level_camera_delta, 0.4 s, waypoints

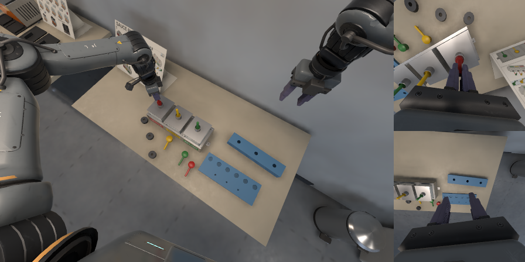R 304 407 273, 0 100 1, 94 0 -34, 46. L -201 636 436, 0 100 0, -32 0 95, 10. Base. Head 19 69. Camera 866, 0 93 36, 100 0 0

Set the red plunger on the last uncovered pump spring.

R500500500 L500523500500500500496 B500500500 E500499
